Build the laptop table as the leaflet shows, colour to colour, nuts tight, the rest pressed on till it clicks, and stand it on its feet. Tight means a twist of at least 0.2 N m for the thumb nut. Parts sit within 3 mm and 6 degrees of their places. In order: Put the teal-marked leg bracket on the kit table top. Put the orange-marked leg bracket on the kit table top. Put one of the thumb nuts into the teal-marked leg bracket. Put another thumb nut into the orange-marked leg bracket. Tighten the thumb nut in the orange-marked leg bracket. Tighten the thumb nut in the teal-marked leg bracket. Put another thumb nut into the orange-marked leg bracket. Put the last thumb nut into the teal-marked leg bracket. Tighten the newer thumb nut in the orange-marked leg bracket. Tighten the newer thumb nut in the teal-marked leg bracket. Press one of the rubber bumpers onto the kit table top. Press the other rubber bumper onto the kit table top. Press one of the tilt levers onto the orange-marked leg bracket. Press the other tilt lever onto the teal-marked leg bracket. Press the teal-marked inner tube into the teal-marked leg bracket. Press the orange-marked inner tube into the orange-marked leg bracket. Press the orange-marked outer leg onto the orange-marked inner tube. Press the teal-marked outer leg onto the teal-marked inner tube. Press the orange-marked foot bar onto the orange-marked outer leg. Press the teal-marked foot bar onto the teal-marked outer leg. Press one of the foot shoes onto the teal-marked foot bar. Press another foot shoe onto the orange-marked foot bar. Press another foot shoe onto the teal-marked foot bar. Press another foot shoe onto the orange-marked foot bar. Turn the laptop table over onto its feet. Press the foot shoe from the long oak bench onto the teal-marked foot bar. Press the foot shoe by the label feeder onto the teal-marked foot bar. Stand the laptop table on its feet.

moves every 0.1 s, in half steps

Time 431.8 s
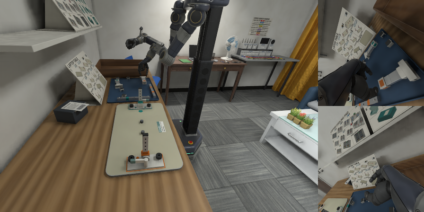C530 R441552583505535407400496493017t515524624i515569626m507544574r490540566l479539560e533568613 L473603557513593465593501536024t515480624i515426626m507456574r490460566l479461560e518557512

L499532552501526498500
L501538514
L503526499
R503498495
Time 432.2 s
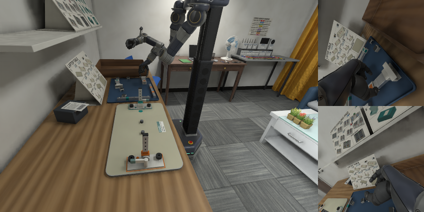C530 R441552583505535407400496493017t515524624i515569626m507544574r490540566l479539560e533568613 L472610567508593463598500521024t515480624i515426626m507456574r490460566l479461560e518556516

L502500497
hold
hold
L503512499
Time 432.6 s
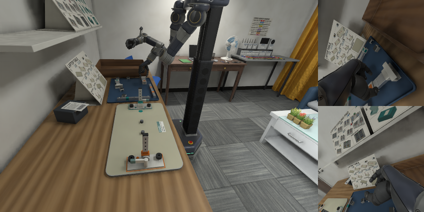C530 R441552583505535407400496493017t515524624i515569626m507544574r490540566l479539560e533568613 L472610566508593463598500521024t515480624i515426626m507456574r490460566l479461560e518556516

L501526498
L501532498
L501530498
L503526499
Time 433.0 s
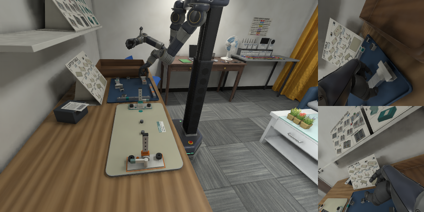C530 R441552583505535407400496493017t515524624i515569626m507544574r490540566l479539560e533568613 L472617566508593463598500521024t515480624i515426626m507456574r490460566l479461560e519556517

L503520499t500496500i500505499
L501510498t500495500i500506499
L501502498t500495500i500505500
Lt500496500i500503500
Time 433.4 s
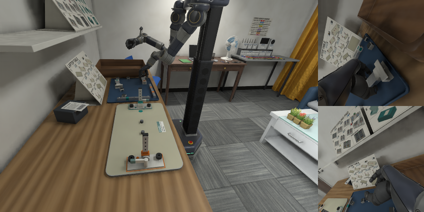C530 R441552583505535407400496493017t515524624i515569626m507544574r490540566l479539560e533568613 L472620566508593463598500521018t515476624i515431625m507456574r490460566l479461560e519556518

Lt500496500i500504500
Li500505500
Li500503499
Lt500491497i501509497m500500498r500500498l500500498
Lt501483495i502516495m500500497r500500497
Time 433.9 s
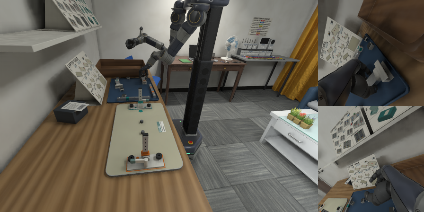C530 R441552583505535407400496493017t515524624i515569626m507544574r490540566l479539560e533568613 L472620567508593463598500521014t515474624i515434625m507456573r490460566l479461559e519556518

Lt502482495i503517495m500500497r500500497l501500497
L503494499m500500497r500500497
L503468499m500500497r500500497l501500498
L502442497t501483495m500500497r500500497l500500498
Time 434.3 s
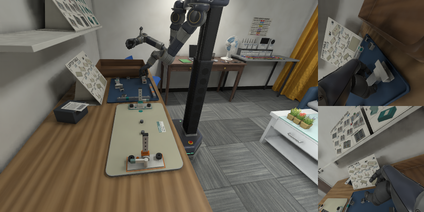C530 R441552583505535407400496493017t515524624i515569626m507544574r490540566l479539560e533568613 L472617567508593463598500521013t515473624i516434625m507456569r490460562l479460556e519556517

L502432480m500500497r500500497l500500498e491500475
R501498494504500500500t500495501i500504500 L505434462e497506460
R493498476527498506500 L507438433m500500497r500499497l500499498
R485502453549494511500 L509442409
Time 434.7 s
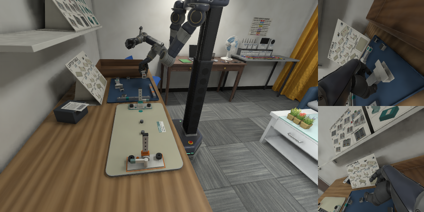C530 R440552581505543410400495492022t515521625i515572626m507544574r490540566l479539560e532568614 L472602558508593464598500521013t515472624i516434625m507456566r490460559l479460554e520558508

R480516441558494511500t500499500 L511442398t502483495m500500497l500499498
R478530440559494512500i500501500 L509442397
R478546440559494512500 L510442400m500499498r499499499l500499498e554516448
R479558438558496514500 L510444400e556514456
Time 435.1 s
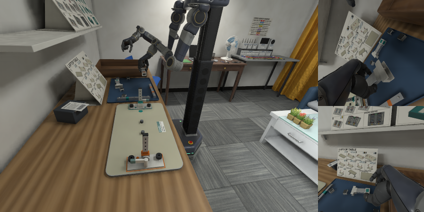C530 R435561569504579438402492483023t515520625i515574626m507544574r490540566l479539560e523566616 L474589536508593464598500521013t515472624i516434625m507456563r490459557l478459552e532563494

R479570438558496514500 L510444400e559512468
R480580436559494512500 L509442402r500499499
R479584436559494512500 L507442401
R479586436559494512500 L508444399
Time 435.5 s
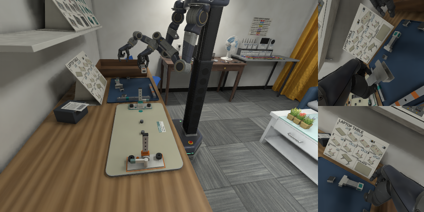C530 R429579556497598479404492475023t515520625i515574626m507544574r490540566l479539560e516564613 L475577513508593464598500521013t515472624i516434625m507455562r490458556l478458551e546566489

R480586436559494512500 L510444400
R482584437558494514500 L509442402e514498483
R483574440557496513500 L509442402e499494470
R483564445555496512500 L508446406e490492465
